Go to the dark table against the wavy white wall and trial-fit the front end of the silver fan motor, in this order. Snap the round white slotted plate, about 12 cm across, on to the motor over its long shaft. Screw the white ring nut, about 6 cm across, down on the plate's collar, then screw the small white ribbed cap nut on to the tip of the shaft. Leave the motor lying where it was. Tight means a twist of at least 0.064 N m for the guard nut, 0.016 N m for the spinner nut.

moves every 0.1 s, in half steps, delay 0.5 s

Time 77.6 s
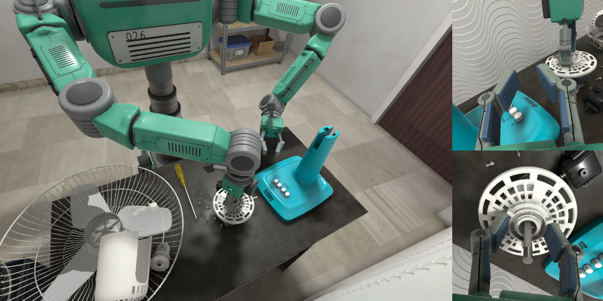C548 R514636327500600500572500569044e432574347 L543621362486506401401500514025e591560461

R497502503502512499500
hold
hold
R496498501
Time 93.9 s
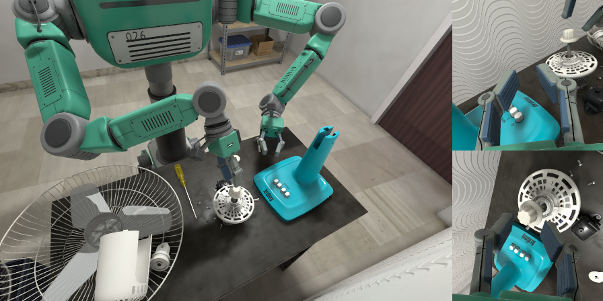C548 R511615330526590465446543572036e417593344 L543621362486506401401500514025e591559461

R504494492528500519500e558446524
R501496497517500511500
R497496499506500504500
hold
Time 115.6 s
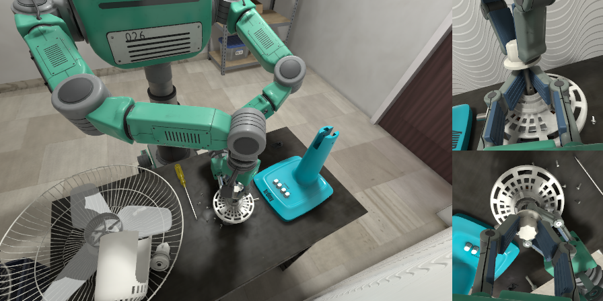C548 R514623327500600501432499573022e431572346 L514633328529500404404500471006e558587419

R500498500498610501500e506512511
R500498500500610500500
R499498498500610500500
R497498499498610501500
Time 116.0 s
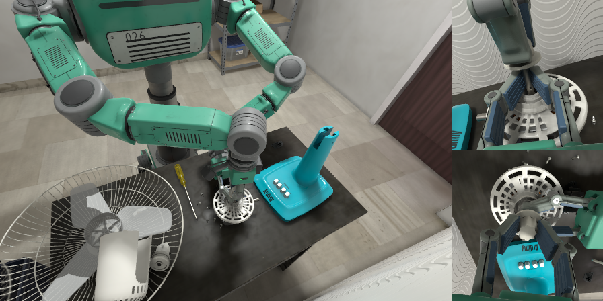C548 R514623327499600501505499600022e432573346 L515633328529500404404500471006e558587419

R497498499498610501500
R497498499499610498500
R497498497500610500500e508514510
R497498497500608500500
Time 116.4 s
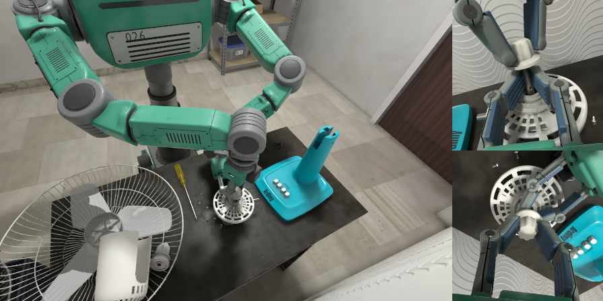C548 R514623327499600501575500566022e432575347 L515633328529500404404500471006e558587419

R497498497498610501500 L498498505
R497498497498610501500
R497498497498610501500
R495498498498610501500
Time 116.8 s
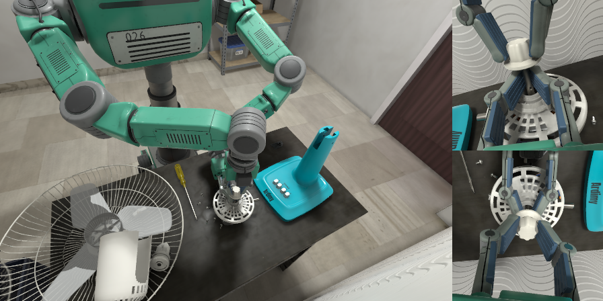C548 R514623328500600501600500493022e432577348 L514633328529500404404500471006e558587419

R495498498500610500500
R495498498500586500500e510510511
R495498498501544502500
hold
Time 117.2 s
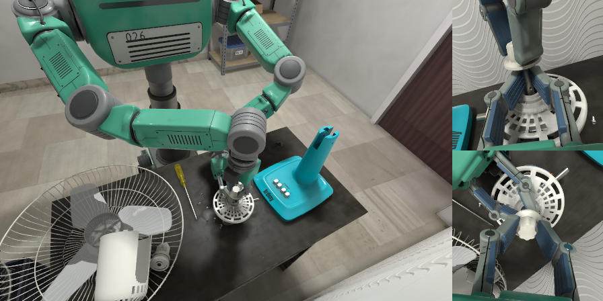C548 R515623328500600500565500424022e433579349 L514633328529499404404500471006e558588419

hold
R496496499500498500514
hold
hold
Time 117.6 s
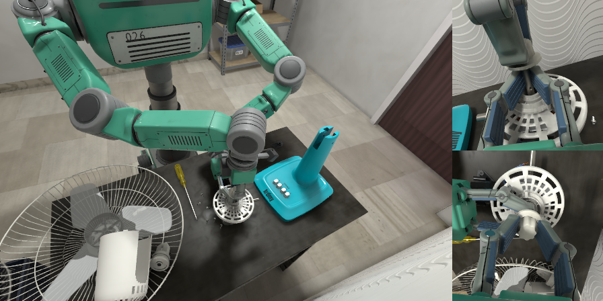C548 R515623327500600500512500401022e433581350 L514633328529499404404500471006e557587419

hold
R496498501500492500500
R497498503500456500500
R496496501500416500500
R496496501500394500500
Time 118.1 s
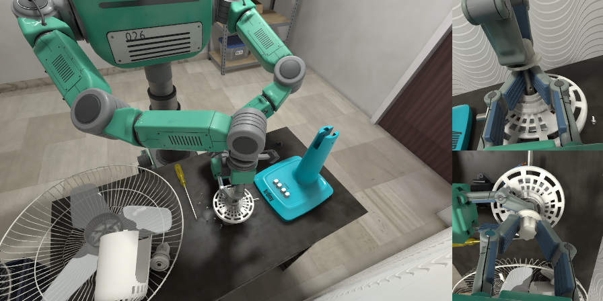C548 R514623327500600500511500401031e433581350 L514633328529499404404500471006e557587419

R496496501499392498500
R496496501499392498500
R496496501500390500500
R499496503500390500500
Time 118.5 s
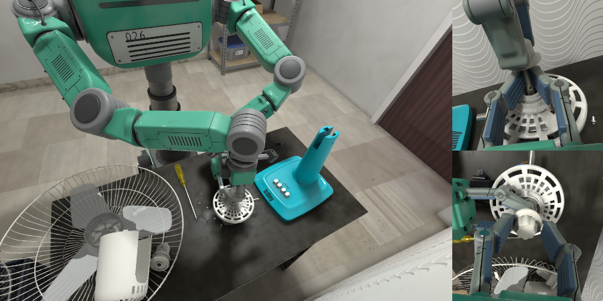C548 R514623327500600501532501405036e433580350 L514633328529499404404500471006e557587419

R499496503500392500500e503494503
R497496503500392500500
R497496503502390499500
R498496501501390497500
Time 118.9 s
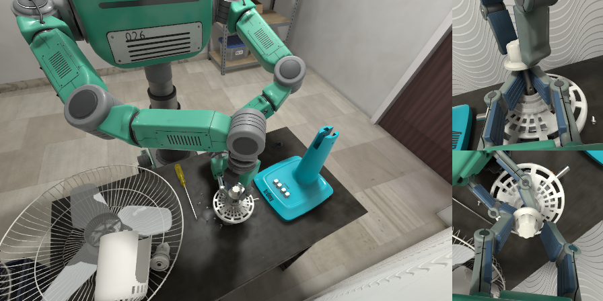C548 R514623327500600500590500456036e432577348 L514633328529499404404500471006e557587419

R496496501499390498500
R496496501500392500500
R496496501500392500500
R499496503500390500500
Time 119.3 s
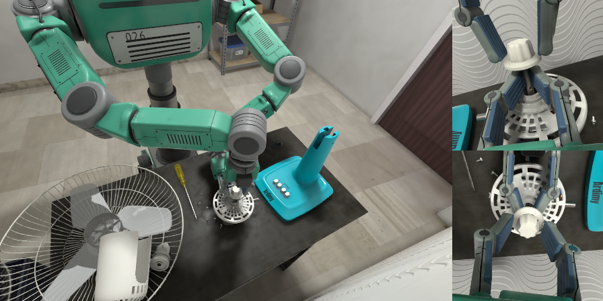C548 R514623327499600500594501533036e432575348 L514633328529499404404500471006e558587419

R496496501500390500500e508498504
R497496503502392499500
R497498503502392499500
R498496501499390498500
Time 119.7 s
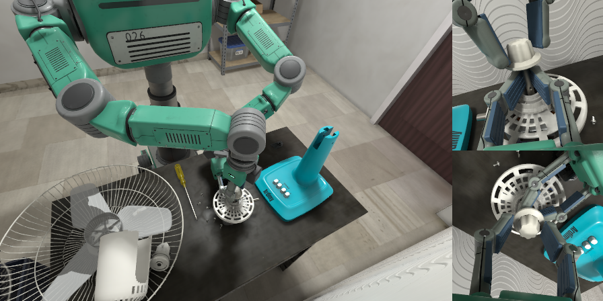C548 R514623327499600500542500591036e432573347 L514633328529499404404500471006e558587419

R498496501499390498500
R496496501500392500500
R497496503500392500500
R497496503500390500500
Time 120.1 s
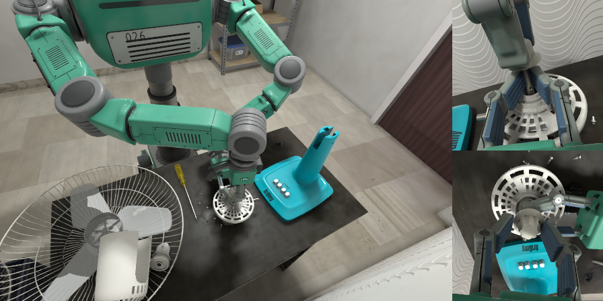C548 R514623327499600500465499594036e432572346 L514633328529499404404500471006e558587419

R499496503500390500500e506500506
R499496503500390500500
R497498503500398500500
R496496501500434500500
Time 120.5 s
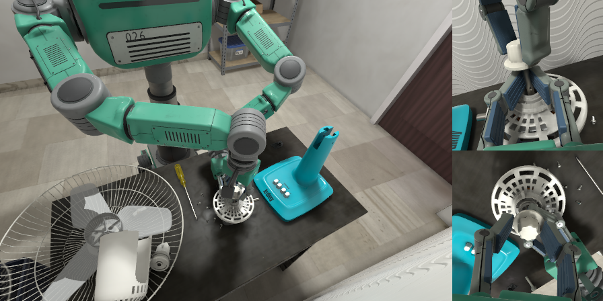C548 R514623327500600500409500541036e431570346 L514633328529499404404500471006e558587419

hold
hold
R497496503500500500464
hold
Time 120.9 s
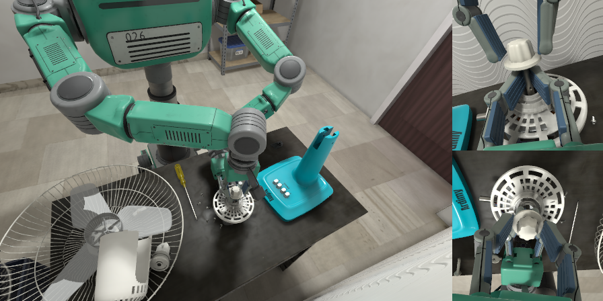C548 R514623327500600500407500464036e431569346 L514633328529499404404500471006e558587419

hold
hold
hold
hold
